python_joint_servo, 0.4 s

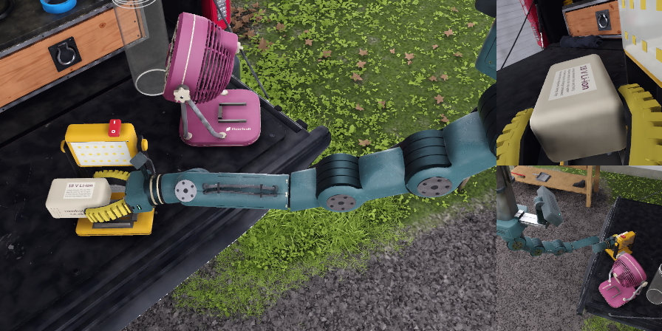R joints -43 41 10 36 48 -8 131, 565 509 100, 65 75 -14, 76 -65 1, 72. Torso joints 326. Base. Camera -96 629 929, 47 -40 -78, -67 -75 -1
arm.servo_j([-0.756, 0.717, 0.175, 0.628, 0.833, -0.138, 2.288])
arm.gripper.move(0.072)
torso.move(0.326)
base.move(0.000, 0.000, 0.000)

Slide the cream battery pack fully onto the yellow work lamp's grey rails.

arm.servo_j([-0.733, 0.816, -0.065, 0.750, 1.062, -0.142, 2.055])
arm.gripper.move(0.062)
